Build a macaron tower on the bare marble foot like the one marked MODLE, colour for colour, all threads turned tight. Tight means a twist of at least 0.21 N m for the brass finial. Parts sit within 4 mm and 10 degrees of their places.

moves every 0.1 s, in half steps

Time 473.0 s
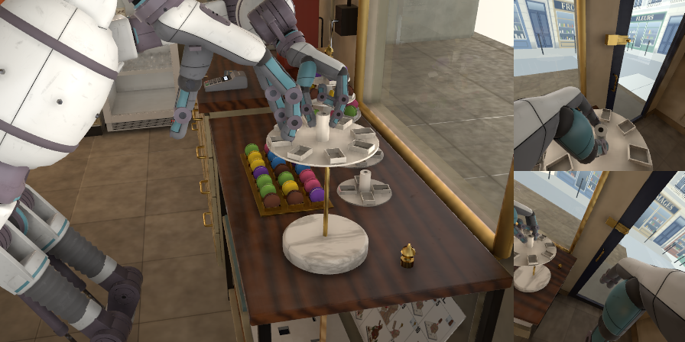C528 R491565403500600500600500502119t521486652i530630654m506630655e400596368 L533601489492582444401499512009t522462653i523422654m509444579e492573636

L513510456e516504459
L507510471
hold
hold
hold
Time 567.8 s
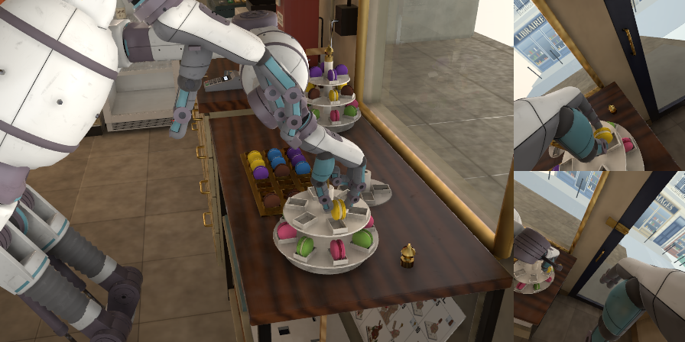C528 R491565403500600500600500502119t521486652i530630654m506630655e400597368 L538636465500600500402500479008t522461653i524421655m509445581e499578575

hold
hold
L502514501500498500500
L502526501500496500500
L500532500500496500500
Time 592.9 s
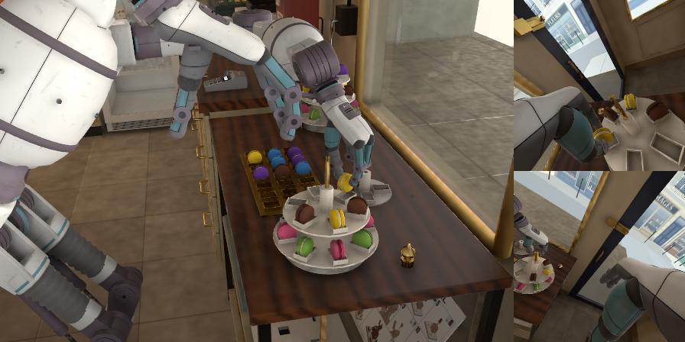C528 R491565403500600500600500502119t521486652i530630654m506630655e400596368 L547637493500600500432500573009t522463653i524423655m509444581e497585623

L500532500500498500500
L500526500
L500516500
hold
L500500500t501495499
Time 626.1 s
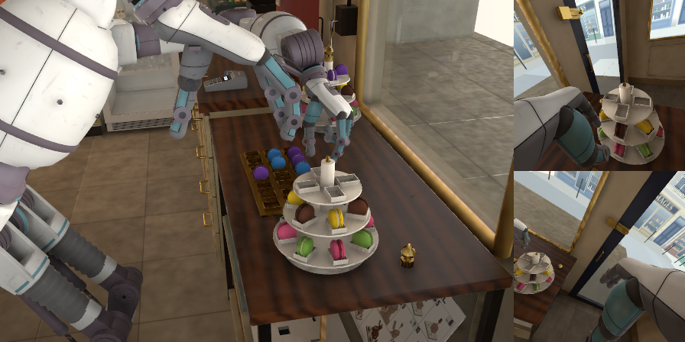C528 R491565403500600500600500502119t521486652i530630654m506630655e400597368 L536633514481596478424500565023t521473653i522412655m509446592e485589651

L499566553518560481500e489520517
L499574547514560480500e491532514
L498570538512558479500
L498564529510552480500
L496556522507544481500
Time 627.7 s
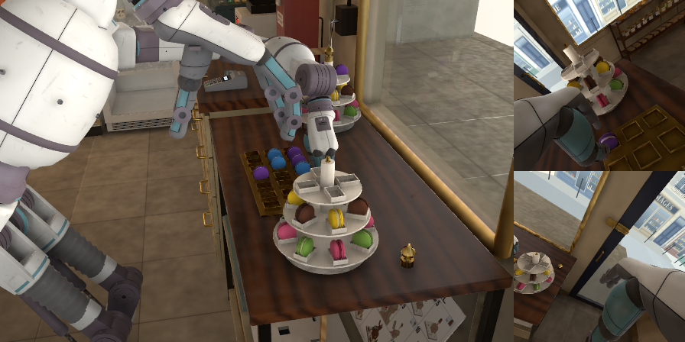C528 R491565403500600500600500502119t521486652i530630654m506630655e400597368 L535659528500600500483500598017t521469653i523416655m509446592e482602654

L501510498t500499500i500501500m500499501
L500510500t500497499i500504499m500499500
L500516500t500502501i500496501m499500501
L500522500t500501501i500498501
L500526500
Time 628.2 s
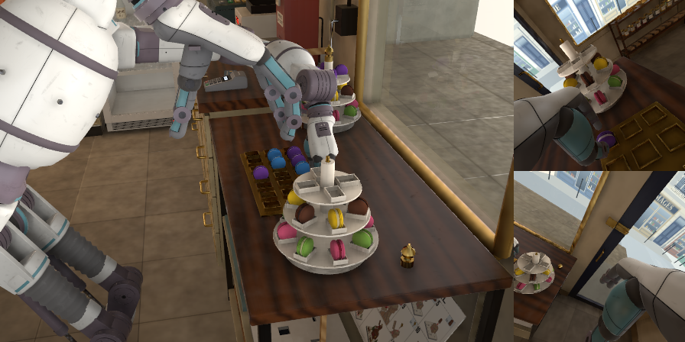C528 R491565404500600500600500502119t521486652i530630654m506630655e400597368 L535663528500600500483500598015t521467653i523418655m508446593e482603654

L500528500
L500520500
hold
hold
Lt500498500i500503500
Lt500494500i500506500
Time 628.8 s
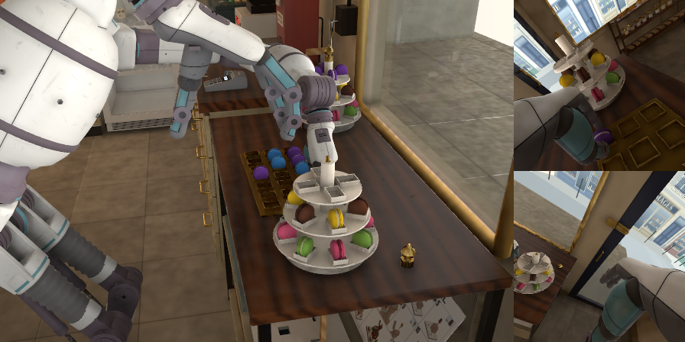C528 R491565403500600500600500502119t521486652i530630654m506630655e400597368 L535666528500600500483500598014t521466654i523418655m508446593e482605654

Lt500494500i501507500
Lt500494500i501508500
Lt500497499i500504499
L500502500t501493498i501507498m501500497
Li501507497m501501496
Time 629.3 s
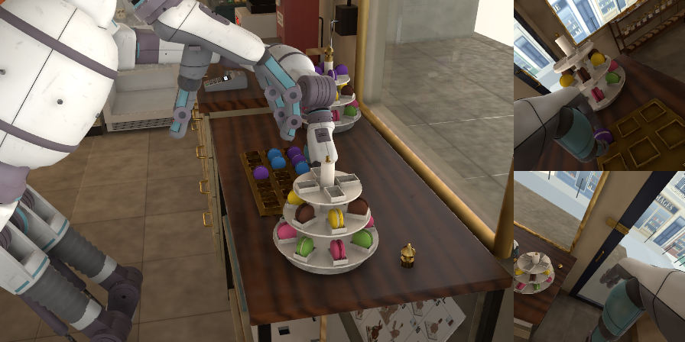C528 R491565403500600500600500502119t521486652i530630654m506630655e400597368 L535666528500600500483500598008t521463654i523423656m508446592e481605654

L500500500m500501496
L500496500m500500496
L500478500500498500500m500500496
L500454500500494500500e502472505
L501424496500480500500m500500496e503450508
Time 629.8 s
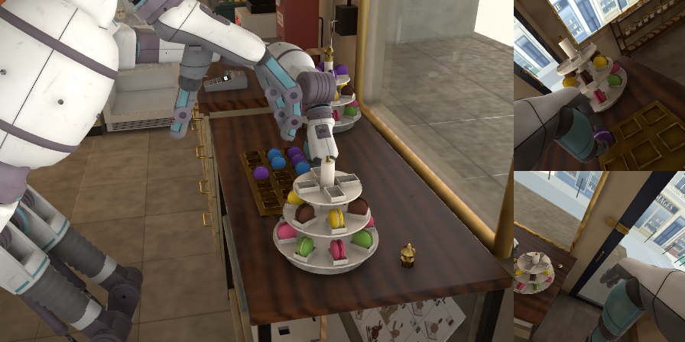C528 R491565404500600500600500502119t521486652i530630654m506630655e400597368 L536662528500600500481500598008t521463654i524423655m509446586e482603654

L501400492500460500500e503436510
L501386479500446500500e509424499
L502382467500442500500m500499498
L505386448500442500500
L508390434500442500500
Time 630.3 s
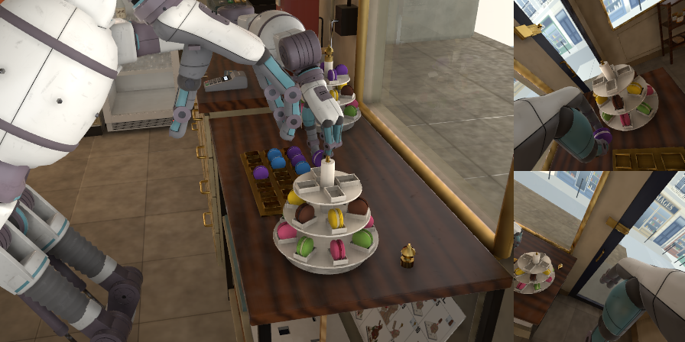C528 R491565404500600500600500502119t521486652i530630654m506630655e400596368 L537634522500600500442500581008t521463654i524423655m509445582e485585651

L510400423502442501500e540420412
L510404416503444499500e539418397
Re498500499 L509410409501446498500e536422383
L506418404501446498500e532428377
L502428398501444498500e529432361
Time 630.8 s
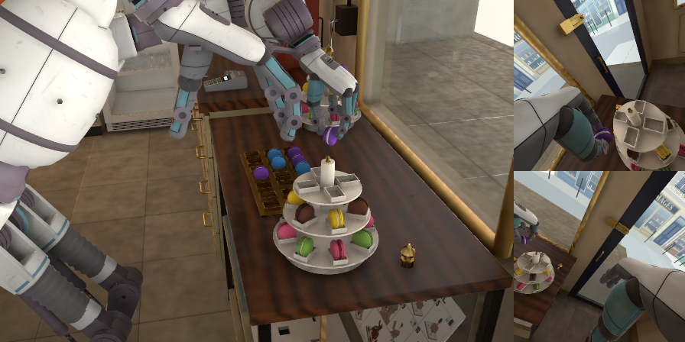C528 R491565404499600500600501502119t521486652i530630654m506630655e400596368 L539611501499600500410499544008t521463654i524423655m509445582e494566626

L499434389501442498500e518430344
L492474386501440498500e512452338
L489514389503438499500e506476338
L489556410503442499500e503504358
L494578436501450498500e501522385
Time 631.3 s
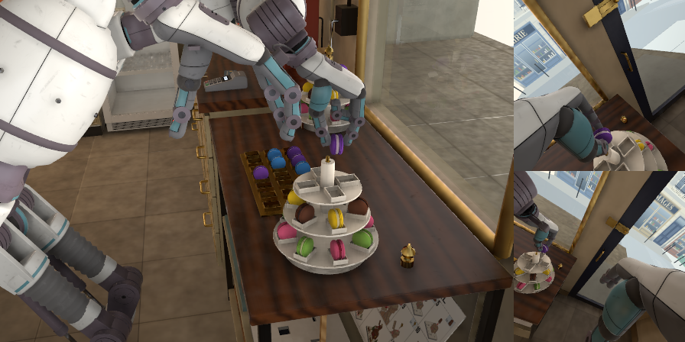C528 R490565403500600500600500502119t521486652i530630654m506630655e399596368 L538607474500600500400500494008t521463654i524423655m509445582e497557588

L498584465501464498500
L499564485500480500500
L499538497
hold
L498502499
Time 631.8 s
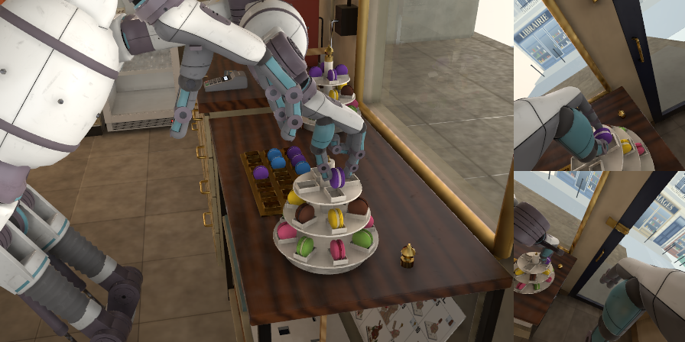C528 R491565404500600500600500502119t521486652i530630654m506630655e400596368 L538620470500600500403500477008t521463654i524423655m509445582e498563578

hold
hold
hold
L499514504500496500500
L497524507
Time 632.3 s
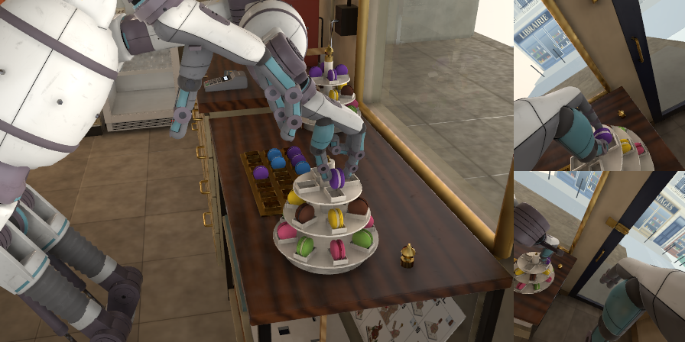C528 R491565403500600500600500502119t521486652i530630654m506630655e400596368 L537621470500600500403500476008t521463654i524423655m509445582e498564578

L498532506500496500500
L501526503
L500516500
hold
hold
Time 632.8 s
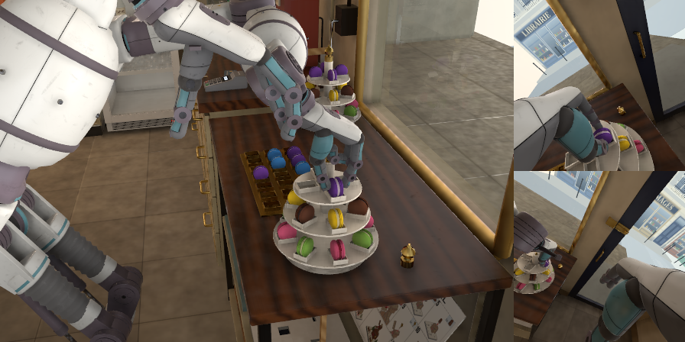C528 R491565403500600500600500502119t521486652i530630654m506630655e400596368 L537626470500600500403500475008t521463654i524423655m509445582e499567578

hold
Lt501496499i501503499
L500502500t500499500i500501500
Lt500501500i500499500
Lt500501500
Lt500501500i500499500
Lt500501500i500499500
Lt500505500i499496500
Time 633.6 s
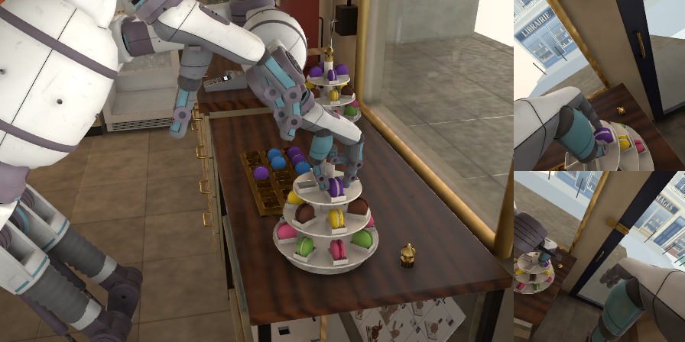C528 R491565404500600500600500502119t521486652i530630654m506630655e400596368 L537626471500600500403500475011t521465654i524421655m509445582e499567578

Lt500504500
Lt500502500m500500503
Lt500499500
L500482500m500503505e498486499
L500454500m500502505e495468502
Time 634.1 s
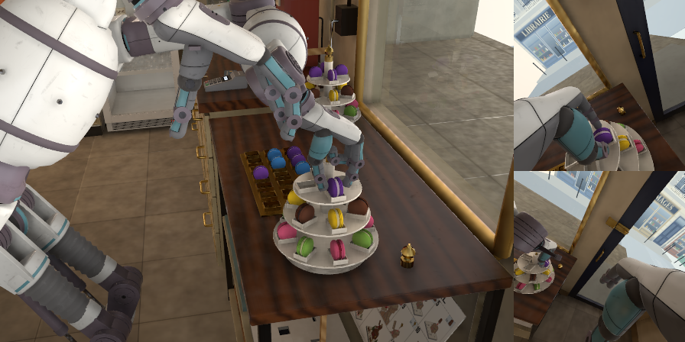C528 R491565403500600500600500502119t521486652i530630654m506630655e400596368 L537626471500600500403500475015t521468654i523417655m509446585e498566578

L496432516500508500500m500502505e497458525
L490428543500520500500m500500503e497458563
L480454580500536500500m500499502
L473488612500548500500m500499502
L467522631499554502500e491522683
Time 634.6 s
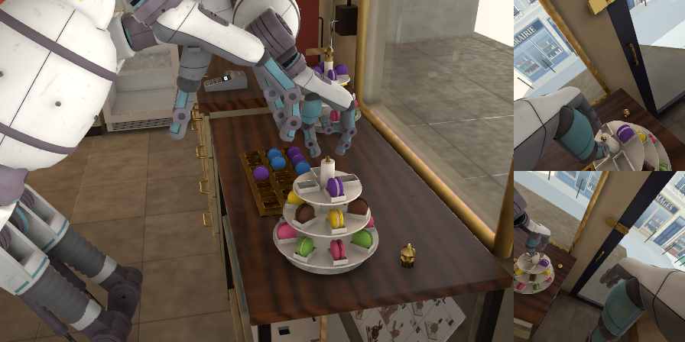C528 R490565403500600500600500502119t521486652i530630654m506630655e400597368 L534613481501600500400501492015t521467654i523417655m509447590e498560599

L462540633499556502500m500499502e478534686
L455544629499558502500e465542683
L449552624501560503500m500499501e453552675
L448554621501560503500e440554670
L445560618501560503500e430556657
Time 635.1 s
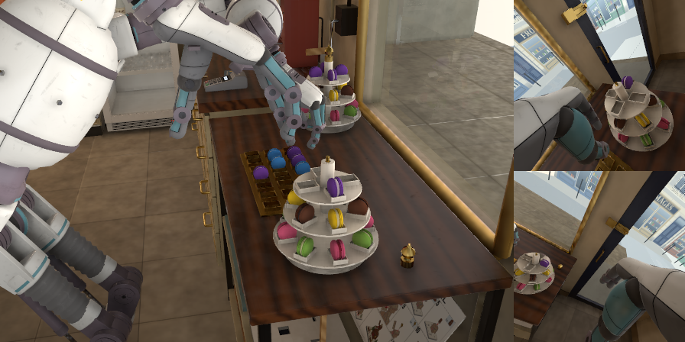C528 R491565403500600500600500502119t521486652i530630654m506630655e400597368 L523623513501600501409501541015t521467654i523417655m509446592e488570643

L443564615499560504500e418552649
L442566613499558504500
L443570611499558504500
L444572607501560503500
L449578600501560503500e410538592
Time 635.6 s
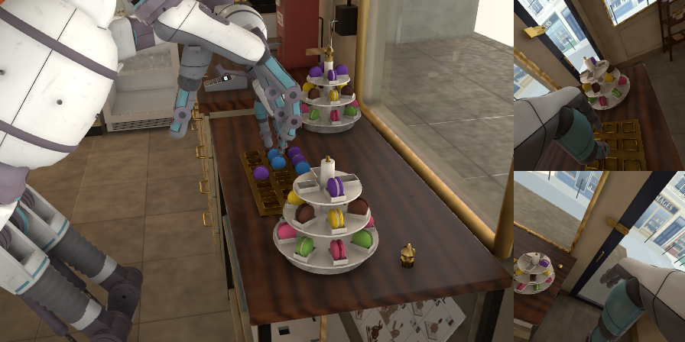C528 R491565404500600500600500502119t521486652i530630654m506630655e400597368 L507640544501600501445500583015t521467654i523417655m509446592e465583677

L455582590499558502500e419534572
L466576573499550504500
L478562552499540504500
L489542528501526503500
L496520511
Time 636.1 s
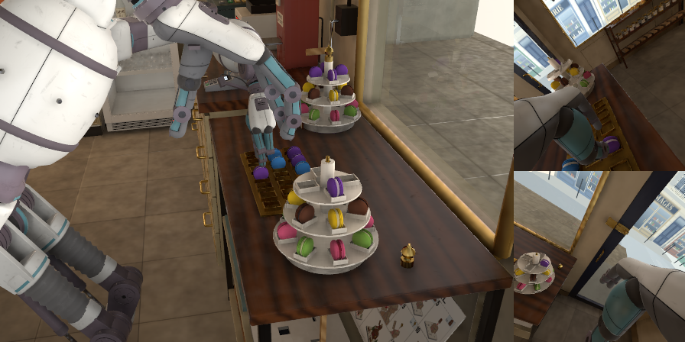C528 R491565404500600500600500502119t521486652i530630654m506630655e400596368 L499657560501600500481501598015t521467654i523417655m509446592e451590689

hold
hold
hold
L499518502
L501536503500502500500
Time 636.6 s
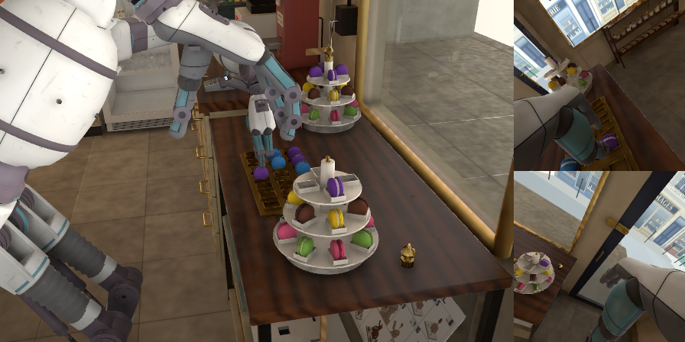C528 R491565403500600500600500502119t521486652i530630654m506630655e400596368 L499658560500600500482500598015t521467654i523417655m509446592e452591688

L499544502
L500538500e500512500
L500524500e500506500
hold
hold
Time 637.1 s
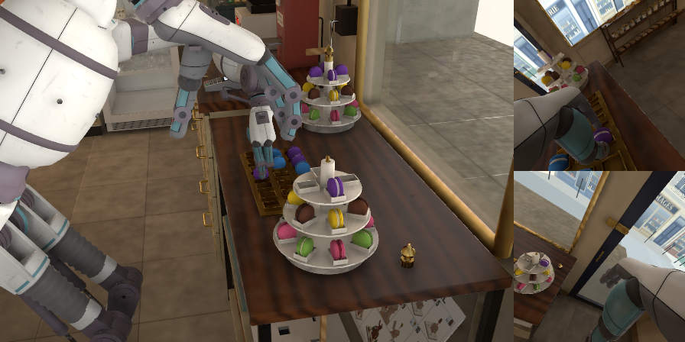C528 R491565403500600500600500502119t521486652i530630654m506630655e400596368 L499666560500600500483500598015t521467654i523417655m509446592e452594688

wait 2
Lt500494500i501505500
Lt500493500i501507500
Lt500493500i501507500
Lt500497499i500503499
Lt501494498i501505498m500500499
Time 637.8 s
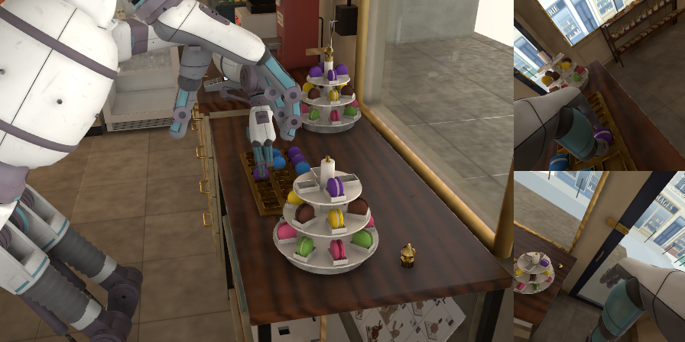C528 R491565403500600500600500502119t521486652i530630654m506630655e400596368 L499666560500600500483500598008t521463654i523422655m509446593e452594688

Lt501493498i501507498m500501496
L500498500t501492498
Lt501493498m500500496
L500482500m500500496
L499460497
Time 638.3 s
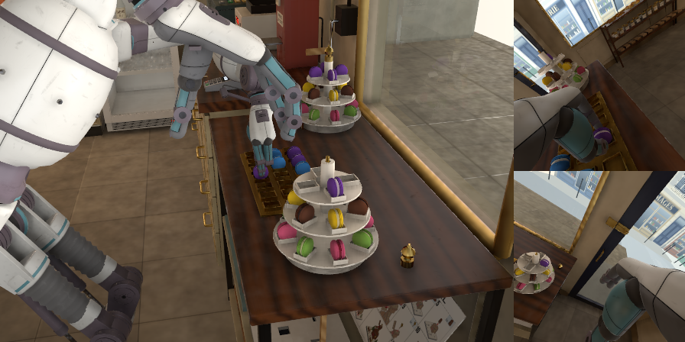C528 R491565404500600500600500502119t521486652i530630654m506630655e400596368 L499663561500600500483500598007t521462653i524422655m509447586e452593688

L504436478500498496500m500500496e514470490
L510424446501498492500e542462469
L517420415502498490500e567462446
L522424397503498493500m500499498e584462425
L525430390502498494500e586462415
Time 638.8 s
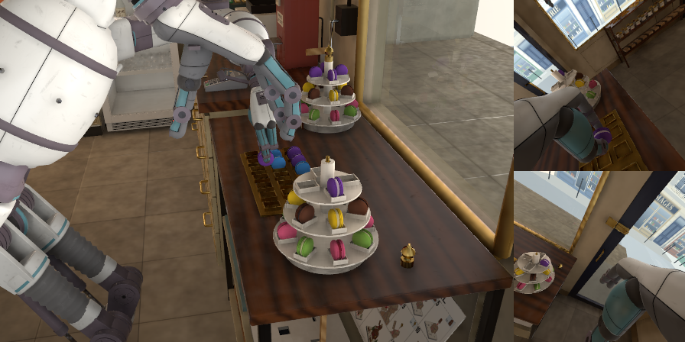C528 R491565403500600500600500502119t521486652i530630654m506630655e400596368 L503645543506600502481499598007t521462653i524422655m509446582e463585679

L525432390500498494500e581462411
L527432390500498494500e576460407
L527438390500500494500e571458398
L528436387500500494500e564458398
L531440385500498494500e558456393
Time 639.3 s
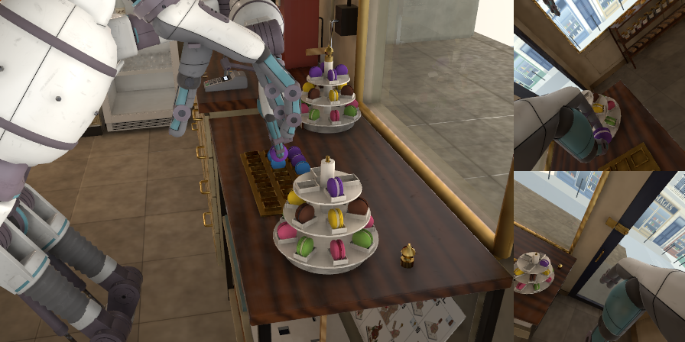C528 R491564404500600500600500502119t521486652i530630654m506630655e400596368 L510629518511599503480500598008t521462653i524422655m509445582e483574654

L531452384500498494500e553464388
L535450381500498494500e547462383
L533466384500498494500e540476389
L532478388500498489500e533480391
L527498406500498489500e524488409
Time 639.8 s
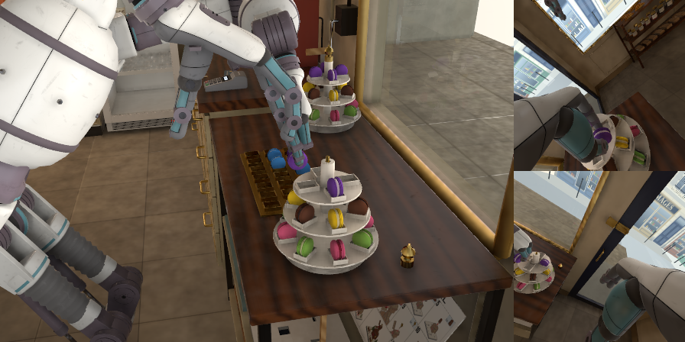C528 R491565403500600500600500502119t521486652i530630654m506630655e400596368 L520619486516599504478499598008t521462653i524422655m509445582e495566625

L521506427500498489500
L514510458
L504510484500500496500
hold
L501500503
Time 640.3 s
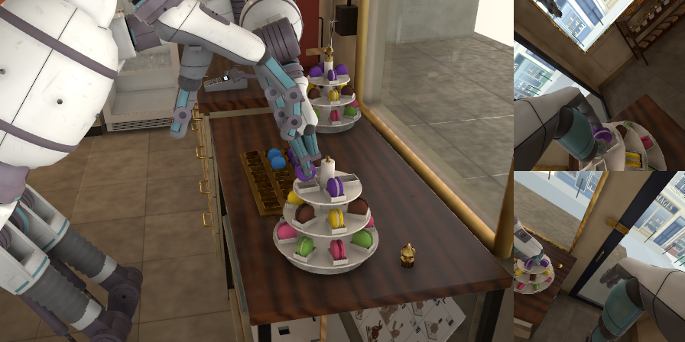C528 R491565404500600500600500502119t521486652i530630654m506630655e400596368 L522621478520598505477500597008t521462653i524422655m509445582e497565614

hold
L502502501
L504514501500498500500
L507524505500494500500
L505528504
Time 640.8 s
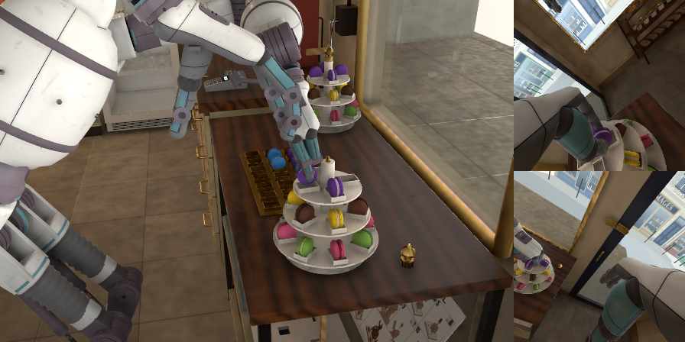C528 R491565403500600500600500502119t521486652i530630654m506630655e400596368 L523624479520598505475500597008t521462653i524422655m509445582e497566615

L503524503
L500518500
L500508500
hold
hold
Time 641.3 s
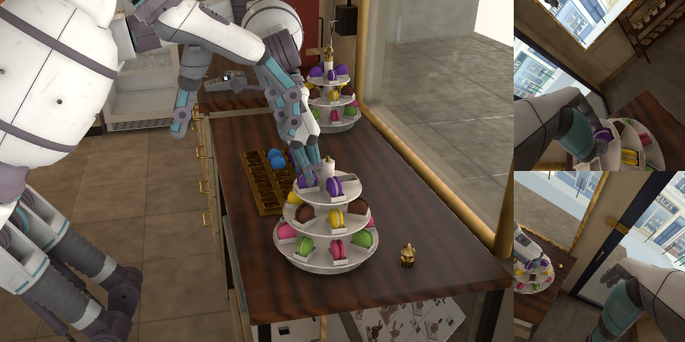C528 R491565403500600500600500502119t521486652i530630654m506630655e400596368 L523626479520598505475500597008t521462653i524422655m509445582e497569615

hold
hold
hold
hold
hold
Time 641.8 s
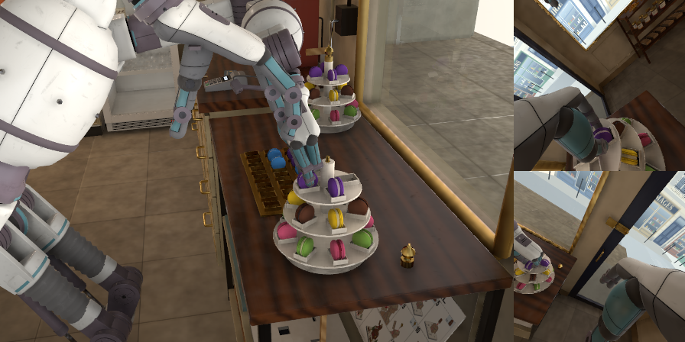C528 R491565403500600500600500502119t521486652i530630654m506630655e400596368 L523626479520598505475500597008t521462653i524422655m509445582e497569615

Lt501495499m500499499
Lt500498499i500503499
Lt500501500i500499500m500501500
Lm500501501
Li500499500
Lt500501500i500499500
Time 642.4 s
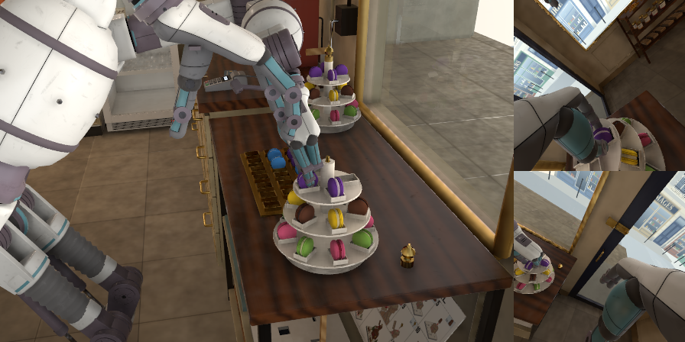C528 R491565404500600500600500502119t521486652i530630654m506630655e400596368 L523626479520598505475500597010t521463653i523421655m509446582e497569615

Lt500502500i500498500
Lt500504500i499496500
Lm500500502
Lt501501500i500498500m500500506
Lm500500503
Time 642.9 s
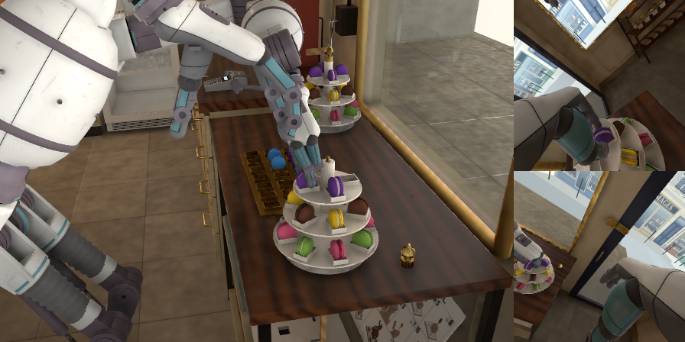C528 R491565403500600500600500502119t521486652i530630654m506630655e400596368 L523626479520598505475500597015t521467653i523416655m509446584e497569615

L500480500i500501500m500500503
L500454500m499500503e496470500
L502428507e492458510
L499418519499502502500m500500503e489460517
L502448552498502506500m500500503e487482551
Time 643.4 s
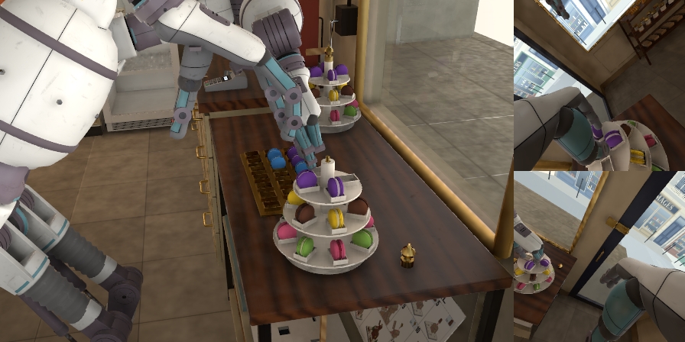C528 R491565403500600500600500502119t521486652i530630654m506630655e400596368 L523614480520598505475500597015t522466653i523417655m508446589e496562616

L506500590497502507500
L509546617499502508500m500500503
L509554623500502506500e469544610
L506554620500502506500e462542612
L505554617500502506500e458544606
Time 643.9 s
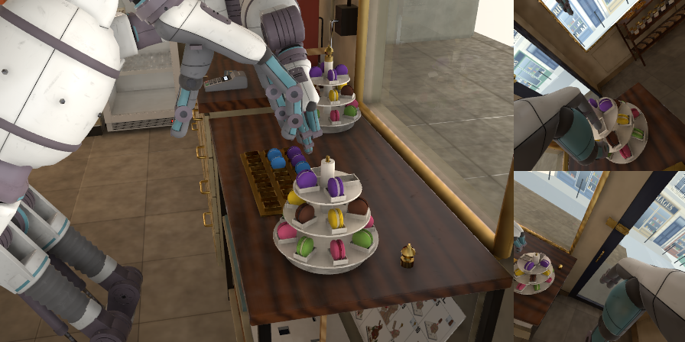C528 R491564404500600500600500502119t521486652i530630654m506630655e400597368 L525620507515599503477501597014t522466653i523417655m509446593e489569642

L505558617500502506500e453548602
L507548616500502506500e445534599
L507552618e441534593
L507554618500502506500e439538588
L507556618500502506500e436540583
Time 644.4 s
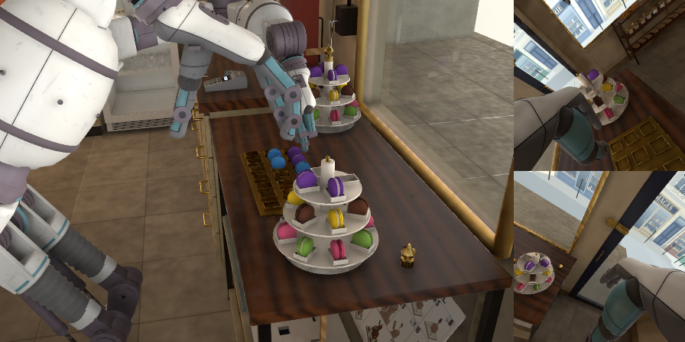C528 R491565404500600500600500502119t521486652i530630654m506630655e400597368 L525634536511599502479501598014t522466653i523417655m509446593e475580666

L507554618500502506500e434536578
L507552616500502506500e436532568
L506556614499502508500e436534561
L506558607499502508500e442528551
L508556597499502508500
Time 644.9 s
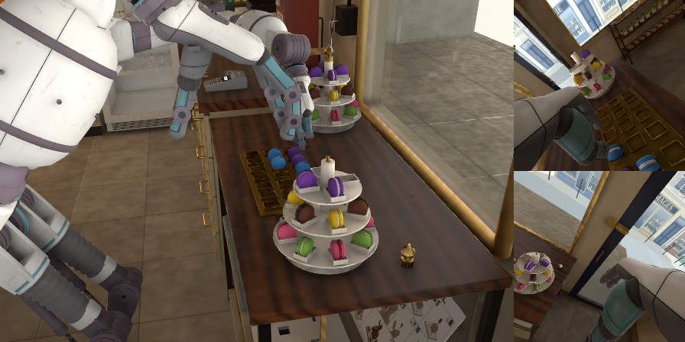C528 R491565404500600500600500502119t521486652i530630654m506630655e400597368 L526649566505600500481501598014t522466653i523417655m509446593e458589684

L507550578501502509500
L504540553501502509500
L502524529
L500512511
L501500503500500500500
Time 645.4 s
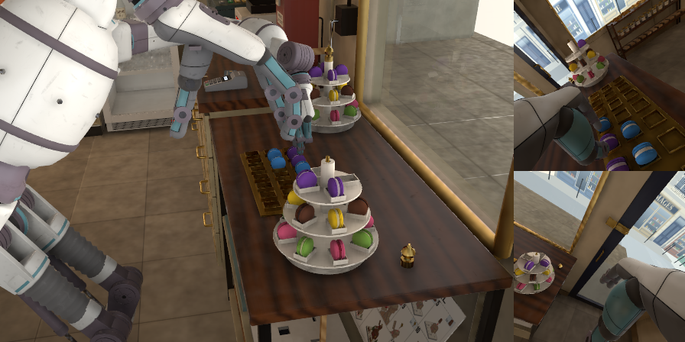C528 R491565404500600500600500502119t521486652i530630654m506630655e400596368 L527657578500600500482500598014t522466653i523417655m509446593e452593688

hold
hold
L501518498
L501534498
L500544500
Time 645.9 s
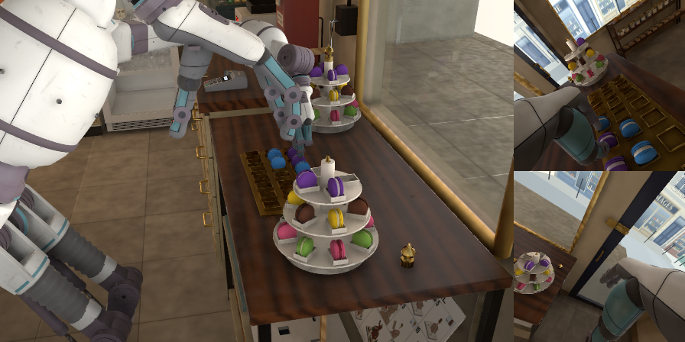C528 R491565403500600500600500502119t521486652i530630654m506630655e400596368 L527660578500600500482500598014t522466653i523417655m509446593e452595688

L502538501e504510495
L500524500e503502497
hold
hold
hold
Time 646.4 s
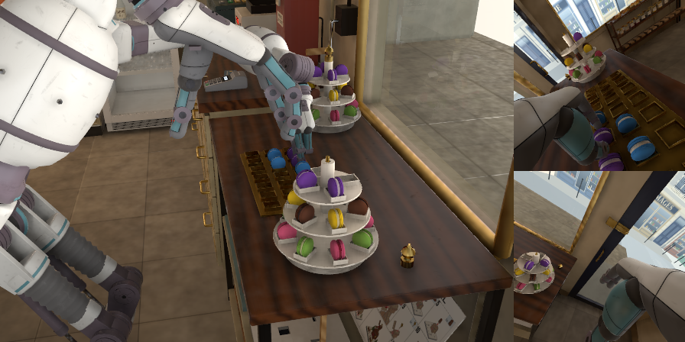C528 R491565403500600500600500502119t521486652i530630654m506630655e400596368 L527665578500600500482500598014t522466653i523417655m509446593e452596688

hold
Lt500497500i501506500
Lt500495500i501507500
Li501507500
Lt499500500i500503499
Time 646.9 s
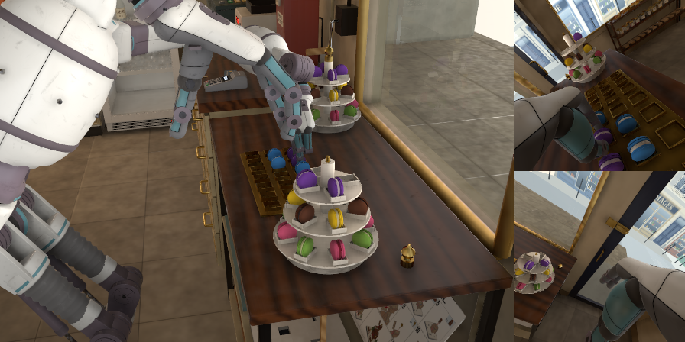C528 R491565404500600500600500502119t521486652i530630654m506630655e400596368 L527665578500600500482500598009t522464654i524422656m509446593e452596688

Lt500496499i501506498m500500498
Lt500494498i501507498m500501496
Lt501493498
L500498500t501493498m500500496
L500482500m500500496
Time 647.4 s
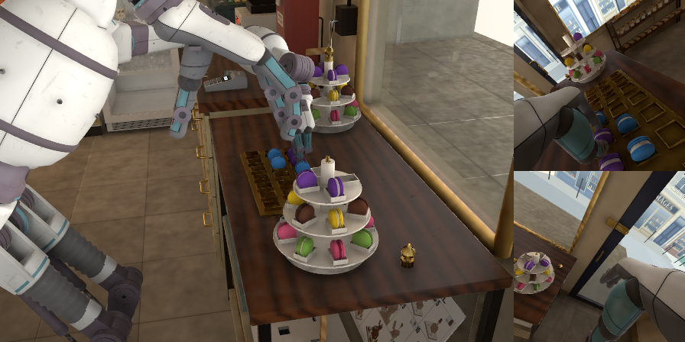C528 R491565404500600500600500502119t521486652i530630654m506630655e400596368 L527665578500600500482500598008t521463653i524423655m509446588e452596688

L500458500t501494499m500500496
L502432490i501507498m500500496
L504412474e520464486
L511410444m500499497e538462472
L519424411502498501500e562464451
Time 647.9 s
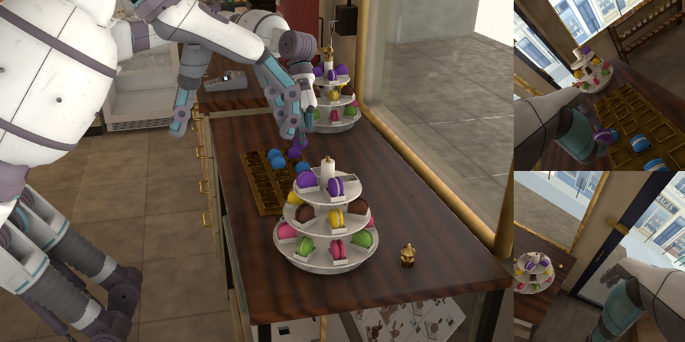C528 R490564404500600500600500502119t521486652i530630654m506630655e400596368 L528646571500600500482500598009t522464653i524424655m509446583e455589686

L523442389e578472431
L526446380500498500500i501506499m500499498e578472425
L524448381e573470421
L523450383500498500500e571470416
L524448381e569470409
